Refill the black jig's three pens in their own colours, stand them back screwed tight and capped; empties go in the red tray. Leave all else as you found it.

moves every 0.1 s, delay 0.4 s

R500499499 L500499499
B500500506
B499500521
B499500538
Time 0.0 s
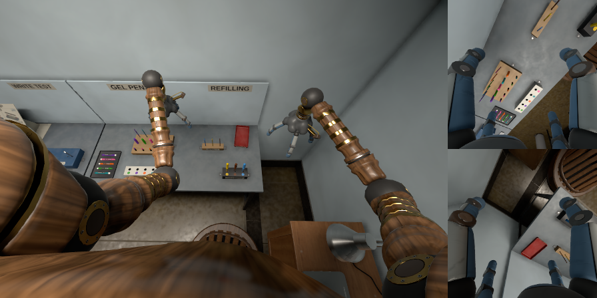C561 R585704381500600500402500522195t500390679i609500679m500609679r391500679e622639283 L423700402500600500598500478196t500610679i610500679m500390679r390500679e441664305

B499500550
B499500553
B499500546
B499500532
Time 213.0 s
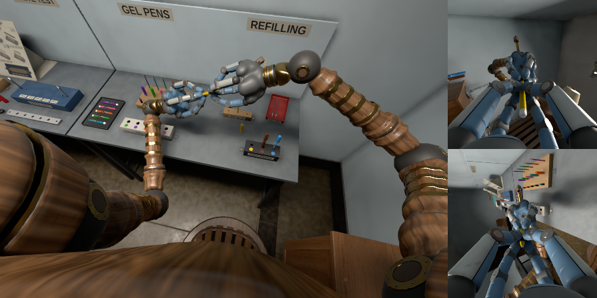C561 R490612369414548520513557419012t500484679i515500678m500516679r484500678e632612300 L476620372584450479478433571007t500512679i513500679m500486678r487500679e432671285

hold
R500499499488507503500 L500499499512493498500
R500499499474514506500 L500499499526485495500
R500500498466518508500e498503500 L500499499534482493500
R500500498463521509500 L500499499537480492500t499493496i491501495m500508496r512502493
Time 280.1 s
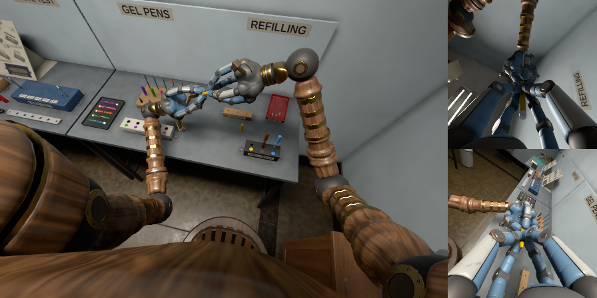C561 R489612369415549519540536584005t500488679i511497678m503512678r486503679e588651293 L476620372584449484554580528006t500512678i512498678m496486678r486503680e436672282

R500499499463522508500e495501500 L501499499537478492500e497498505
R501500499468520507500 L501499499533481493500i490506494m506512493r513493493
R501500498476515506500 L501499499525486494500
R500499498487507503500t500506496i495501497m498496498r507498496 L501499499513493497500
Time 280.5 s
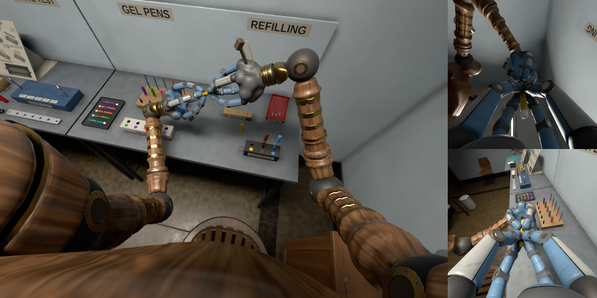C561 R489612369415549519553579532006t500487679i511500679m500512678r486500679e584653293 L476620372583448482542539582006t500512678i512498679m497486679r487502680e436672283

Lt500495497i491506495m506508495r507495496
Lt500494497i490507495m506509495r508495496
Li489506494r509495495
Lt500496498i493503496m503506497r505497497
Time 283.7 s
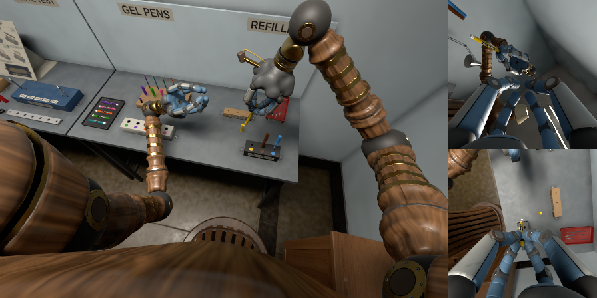C561 R527622357485599504589512544006t500487679i512500679m500513679r487499678e617608316 L476620372584450481522501597022t500521679i521500679m500479679r479500679e436671284

R501534498e512482497
R500519499e507487499
R499507499e502494500
hold
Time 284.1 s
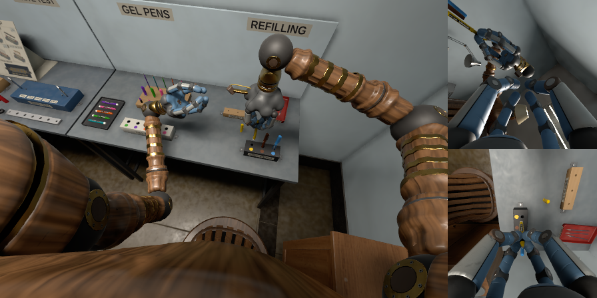C561 R530645355501600500584499554006t500487679i512500679m500513679r487499678e624592317 L476620372584450481522501597022t500521679i521500679m500479679r479500679e436671283

hold
hold
R499499499502500501500t500506497i494498497m501495498
R499500498504500501500
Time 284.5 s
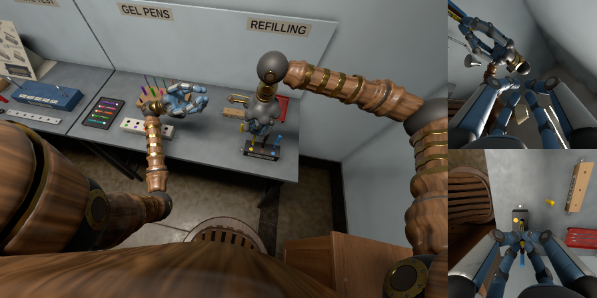C561 R530650355500600500584500554006t500487679i512500679m500513679r487499678e626588317 L476620372584450481522501597022t500521679i521500679m500479679r479500679e435671284

R500505498
R500510499
R500517499
R500522499
R501525499e500511496
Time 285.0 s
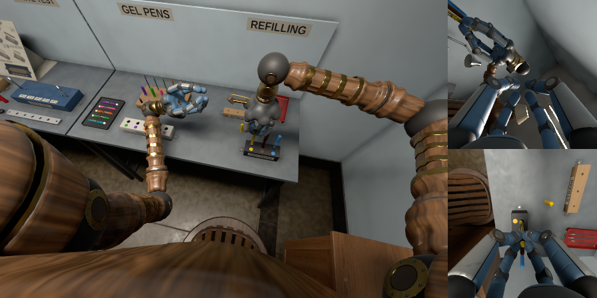C561 R529650355499600503584499554006t500488678i512500679m500513679r487500678e627589316 L476620372584450481522501597022t500521679i521500679m500479679r479500679e435671284

R501522499t500503498i495500497m499495497r504499498
R500516498t500501500i498502499m498495497r502500499
Rt500498501i502502501m498497499r499502500
Rt500497501i503502501m498498499r498502500
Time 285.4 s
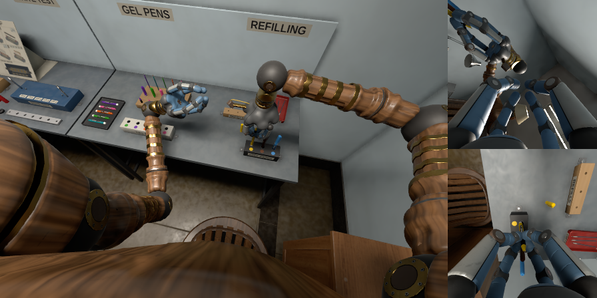C561 R529657356499600504585499553006t500489678i513498679m502515680r487500678e627593315 L476620372584450481522501597022t500521679i521500679m500479679r479500679e436671284

Rt500496500i503502500m498499498r497502500
Rt500496500i503501500m499500498r497502500
Rt500494500i507501500m499504499r494502500
Rt500495501r494501501
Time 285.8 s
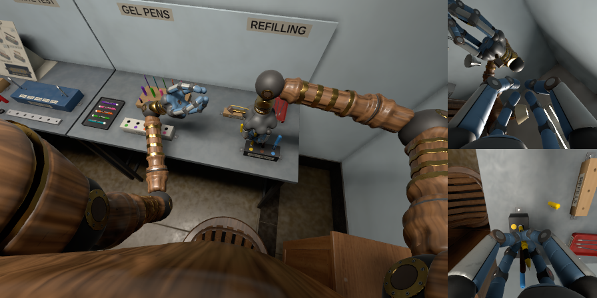C561 R529662355499600503585499553009t500489678i512498679m502518681r487498678e627595314 L476620372584450481522501597022t500521679i521500679m500479679r479500679e435671284

Rt500496501m499503500r497500501
hold
R500498499
R500492499
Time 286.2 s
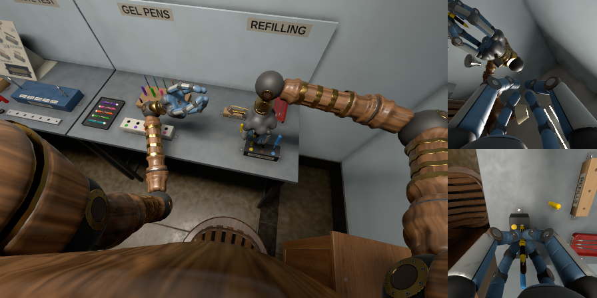C561 R529662355499600503585499553016t500483678i518499679m501519679r482500678e626595314 L476620372584450481522501597022t500521679i521500679m500479679r479500679e435671284

R500483499
R499469500e500484506
R498462505e497478510
R492479522e486485515
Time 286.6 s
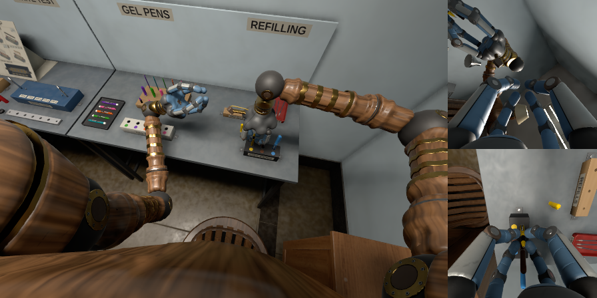C561 R529662355499600503585499553021t500480679i521500679m500520679r480500679e627595314 L476620372584450481522501597022t500521679i521500679m500479679r479500679e435671284

R485503539498500499500e474497520
R482519547e468504521
R483527546498500500500e468508518
R487534535e473513512
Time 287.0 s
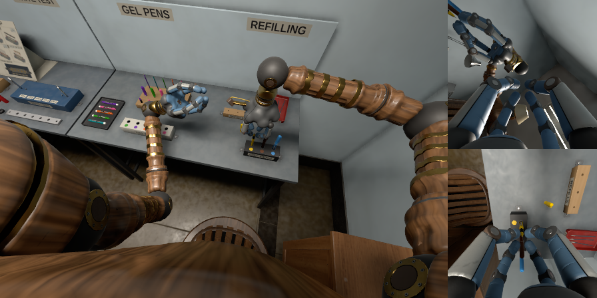C561 R529649358499600504584499554021t500480679i521500679m500520679r480500679e624587319 L476620372584450481522501597022t500521679i521500679m500479679r479500679e435671284

R492538523e480517506
R497532511e489516501
R500521502501500500500
R501510499
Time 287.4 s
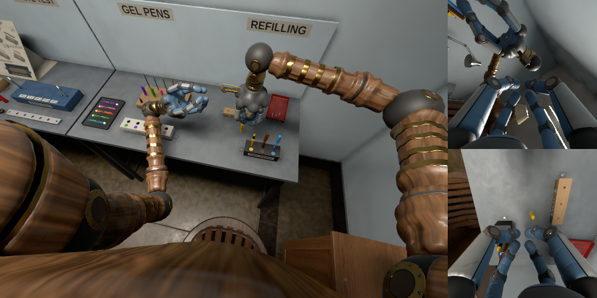C561 R521658377500600499584501554021t500480679i521500679m500520679r480500679e611590326 L476620372584450481522501597022t500521679i521500679m500479679r479500679e436671283

hold
hold
hold
R500505499
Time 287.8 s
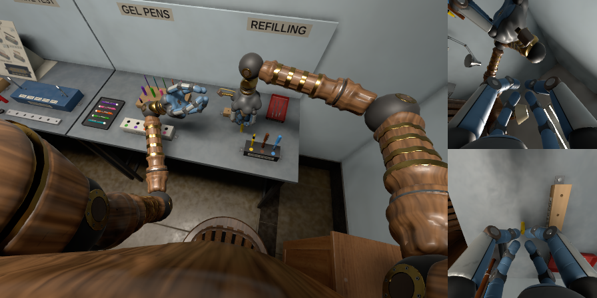C561 R520670382500600499584501554021t500480679i521500679m500520679r480500679e608595327 L476620372584450481522501597022t500521679i521500679m500479679r479500679e436671283

R500510499
R500516499
R500519500
R500518499e496508499
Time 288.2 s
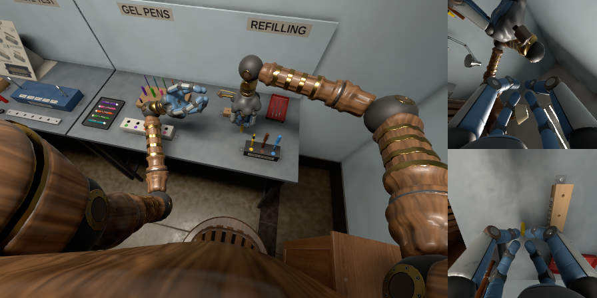C561 R520671382500600500584500554021t500480679i521500679m500520679r480500679e608596326 L476620372584450481522501597022t500521679i521500679m500479679r479500679e436671283

R500512499t500503500i497500500m500497500r502500500e498503500
R500505499t500505500i495500500m500495500r505500500
Rt500505500i494500500m500495500
Rt500505500i494500500m500495500r505500500
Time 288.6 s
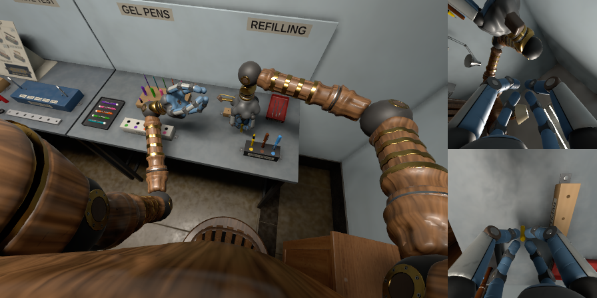C561 R519679382500600499584500554021t500480679i521500679m500520679r480500679e606600325 L476620372584450481522501597022t500521679i521500679m500479679r479500679e436671283

Rt500505500i494500500m500495500r505500500
Rt500500499i498500500m500499500r505500500
Rt500503497i494500496m500494496r504500497
Rt500506496i490500494m500490494r508500494
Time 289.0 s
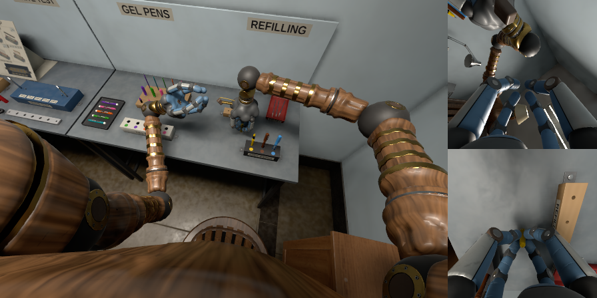C561 R519681382500600500584500554012t500485679i516500679m500516679r484500679e606600326 L476620372584450481522501597022t500521679i521500679m500479679r479500679e436671283

R501499499t500508496i489501493m500489493r509500493
R501492499t500507497i490501494m500490495r509500495
R500482499
R500466499m500490495r510500495
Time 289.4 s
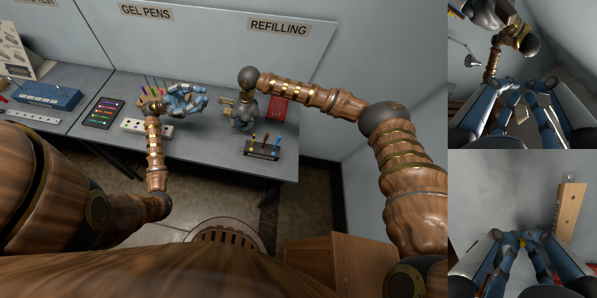C561 R519680382500600500584500554009t500486679i514499680m500515679r486500679e606600326 L476620372584450481522501597022t500521679i521500679m500479679r479500679e436671283

R501453499m500489494e503477506
R500445499t500507496i489501494r511500494e502471508
R501442498m500488493e503470507
R503443491e506473504
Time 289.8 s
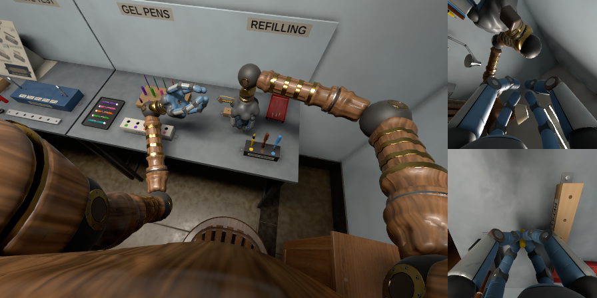C561 R519675382500600500584500554008t500487679i513499679m500515679r486500679e607596326 L476620372584450481522501597022t500521679i521500679m500479679r479500679e436671283

R507447482e510476500
R513462467e519486492
R518480453500500500500e527498484
R520495449e530504480
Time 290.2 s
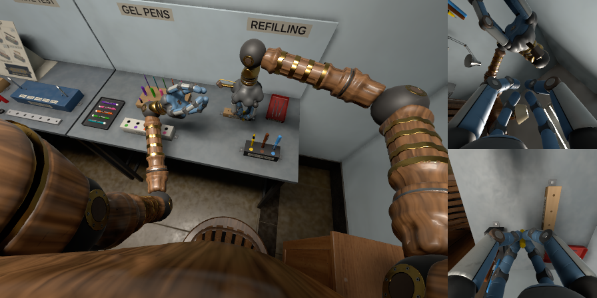C561 R520651382500600500584500554008t500487679i513500679m500515679r486500678e610584328 L476620372584450481522501597022t500521679i521500679m500479679r479500679e436671283

R518505454
R511512470
R505515487
R501511496
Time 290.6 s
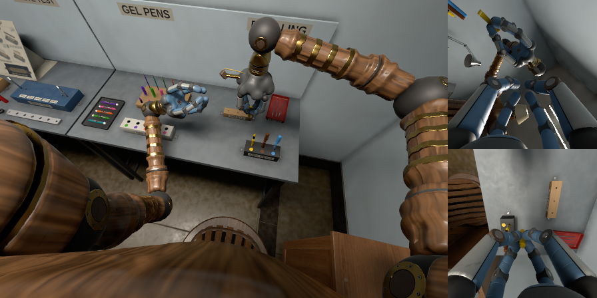C561 R525637366500600501584500554008t500487679i513500679m500515679r486500678e622580322 L476620372584450481522501597022t500521679i521500679m500479679r479500679e436671283

hold
hold
hold
R500505498t500509495i486501492m500485492r515499492
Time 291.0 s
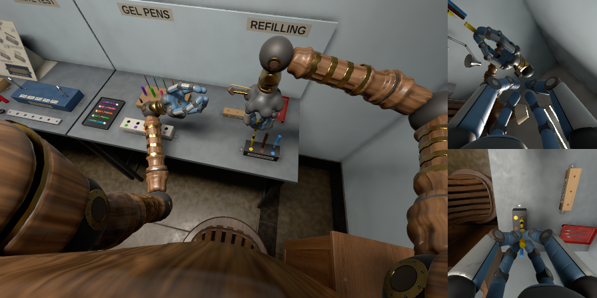C561 R529642356500600501584500554008t500487679i513500679m500515679r486500678e626585318 L476620372584450481522501597022t500521679i521500679m500479679r479500679e435671284

R500512499t500517490i475501484m500474484r525499484
R500517499t500523484i466501475m500466475r534499475
R499520499499500500500t500523484m500466474
R499523498e499510498
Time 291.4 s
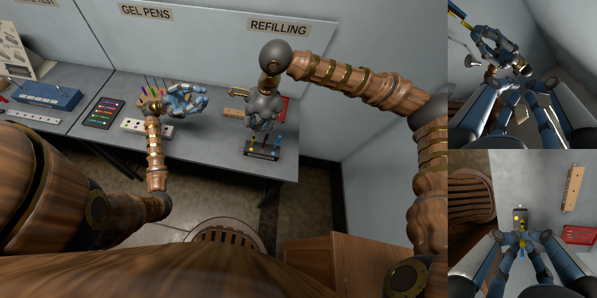C561 R529643355500600500584500554008t500487678i513500679m500515679r486500678e626585318 L476620372584450481522501597022t500521679i521500679m500479679r479500679e435671284

R500524499
R501521499
R500517499
R500513498
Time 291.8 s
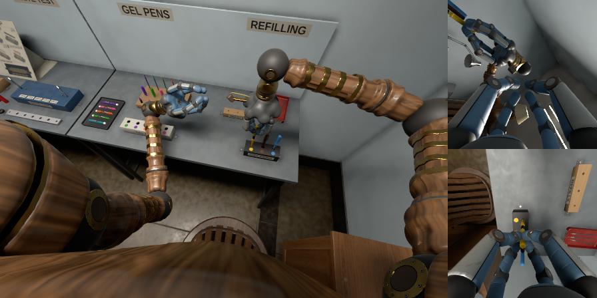C561 R529651355500600499584501554006t500488678i512499678m500514678r487500678e625590317 L476620372584450481522501597022t500521679i521500679m500479679r479500679e435671284

R500516498i467501475r533500476
R501516499
R501514499
R501511499
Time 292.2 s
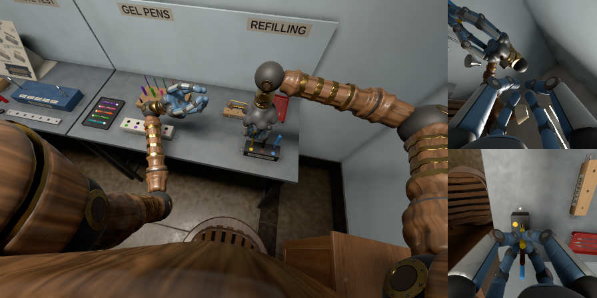C561 R529658356500600499584500554006t500488678i512499678m500514678r487500678e625593317 L476620372584450481522501597022t500521679i521500679m500479679r479500679e436671284

R500507498
R500504498
R501501498t500518489i474501483m500474484r526500483e501498500
Rt500506497i491501495m500491495r509500495
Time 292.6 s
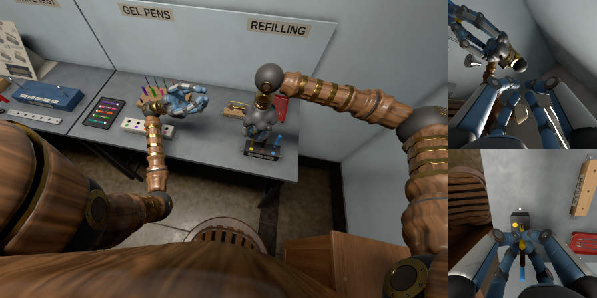C561 R529659357500600500584500554006t500488678i512498677m499513677r487500678e625594317 L476620373584450481522501597022t500521679i521500679m500479679r479500679e436671285

Rt500499500i500500499m500500499r500500499
Ri501500500m500501500r499500500
R500502499t500499499i501500499m500501499r499500499
Rt500498499i502500499m500502499r499500499
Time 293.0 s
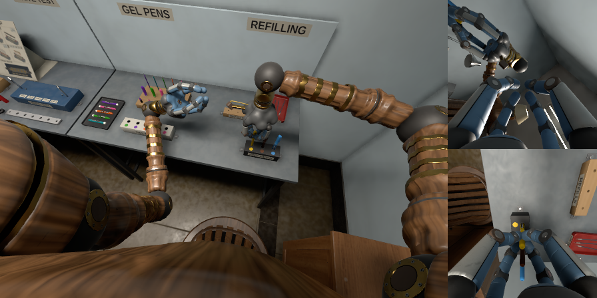C561 R529658356500600499584500554006t500488678i512498678m500514678r486500678e625593316 L476620372584450481522501597022t500521679i521500679m500479679r479500679e435671284

Rt500496500i503500500m500503500r497500500
Rt500496500i504500500m500503500r497500500
R500498498
R500493499i503501501m500501501r499500501
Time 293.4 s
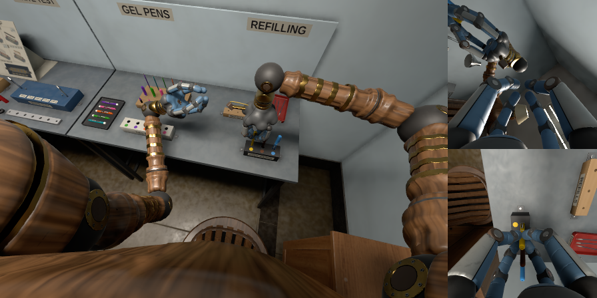C561 R529659356500600499584501554011t500485678i514498678m500516677r484500678e625593316 L476620372584450481522501597022t500521679i521500679m500479679r479500679e435671284

R500485499t500499501r499500501
R500473499i502502501m500501501
R501462498e502480505
R508455495e508475501
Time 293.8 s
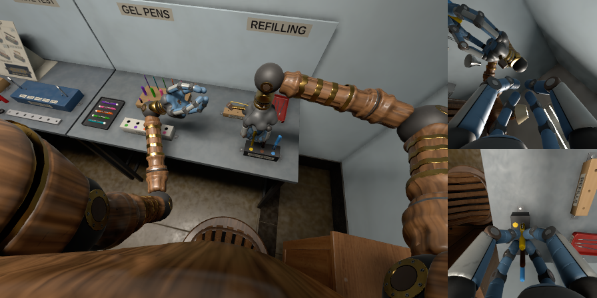C561 R529658355500600499584501554018t500481678i518498677m500519677r481500678e625593316 L476620372584450481522501597022t500521679i521500679m500479679r479500679e435671284

R515453492e513476496
R519457491500500500500e515478493
R518463491e515479492
R513473493e512475494
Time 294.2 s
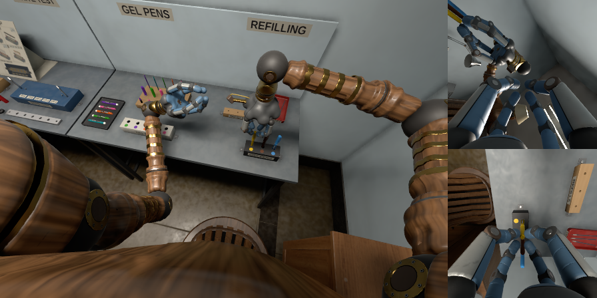C561 R531642355500600500584500554020t500480679i520500679m500520678r480500679e627585317 L476620372584450481522501597022t500521679i521500679m500479679r479500679e436671283

R508484495e508473496
R503493497e503482499
hold
hold
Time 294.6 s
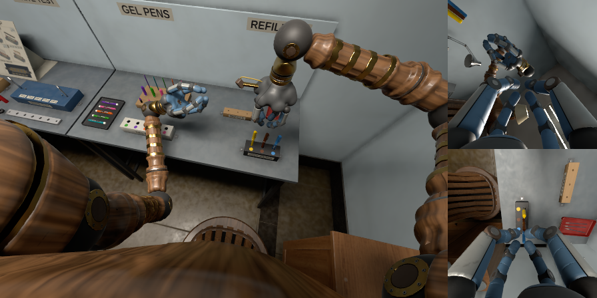C561 R537627352499600500584500554020t500480679i520500679m500520678r480500679e633574314 L476620372584450481522501597022t500521679i521500679m500479679r479500679e435671284

hold
hold
hold
hold
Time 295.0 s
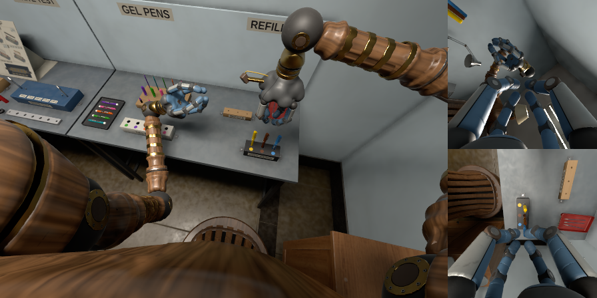C561 R538624351500600500584500554020t500480679i520500679m500520678r480500679e634569314 L476620372584450481522501597022t500521679i521500679m500479679r479500679e435671284

hold
hold
R501499499
hold
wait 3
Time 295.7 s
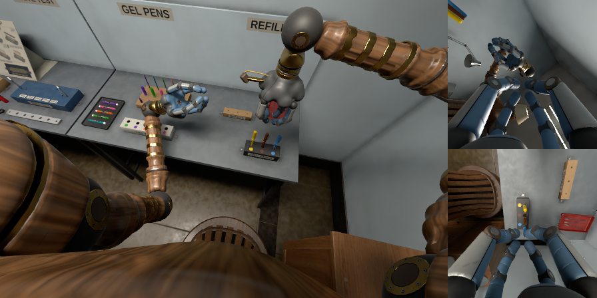C561 R539624351500600500584500554020t500480679i520500679m500520678r480500679e634569314 L476620372584450481522501597022t500521679i521500679m500479679r479500679e435671284

hold
hold
hold
hold
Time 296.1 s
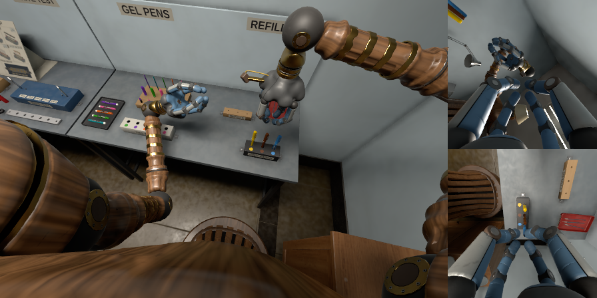C561 R539624351500600500584500554020t500480679i520500679m500520678r480500679e634569314 L476620372584450481522501597022t500521679i521500679m500479679r479500679e435671284

hold
hold
hold
hold
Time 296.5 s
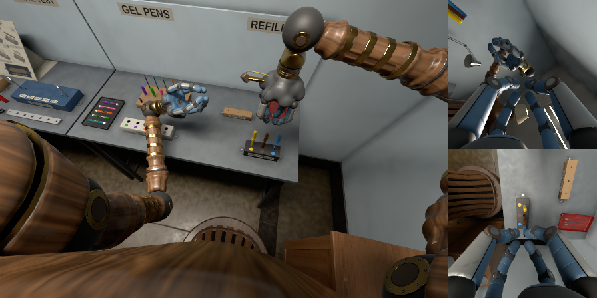C561 R539624351500600500584500554020t500480679i520500679m500520678r480500679e634569314 L476620372584450481522501597022t500521679i521500679m500479679r479500679e435671284

done
